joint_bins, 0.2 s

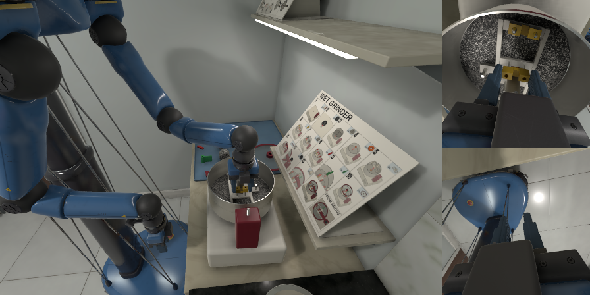R joints 0 -36 115 0 -80 0, 205 -217 38, -1 0 -100, 0 -100 0, 26. L joints -41 36 68 -4 -107 -51, 502 -132 214, 0 9 -100, -100 2 0, 45. Torso joints 786. Base. Camera 409 -620 758, 4 80 -59, 100 -8 -4

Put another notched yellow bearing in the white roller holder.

129 128 128 128 128 127 69 128 128 118 128 137 129 96 128 128 128 128
